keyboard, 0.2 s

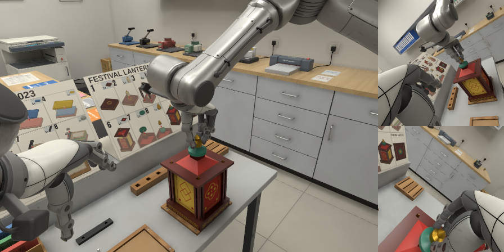R 18 341 593, 0 100 0, 65 0 76, 19, tips 15 32 134, 26 67 135, 6 67 135, -11 46 60. L -165 280 312, 8 94 33, -22 34 -91, 104, tips 9 10 133, 25 -112 135, 6 -113 135, -11 -113 131. Base. Camera 584, -1 45 89, 100 2 0

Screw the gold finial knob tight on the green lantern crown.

R> thumb 0 -1 0 middle 1 1 0
